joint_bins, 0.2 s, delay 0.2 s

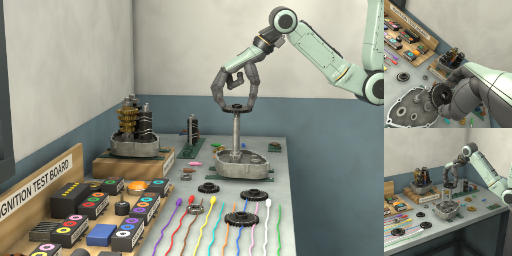R joints -38 -3 134 -8 -95 11, 421 252 209, 0 0 -100, 91 41 0, 61, tips 19 19 149, 31 97 150, 9 101 150, -13 51 67. Torso joints 788. Base. Camera -238 1652 457, 49 -85 -21, -87 -50 0

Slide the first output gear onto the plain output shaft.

128 127 126 127 130 131 103 128 128 128 128 128 128 128 128 128 128 128 128 128 128 128 128
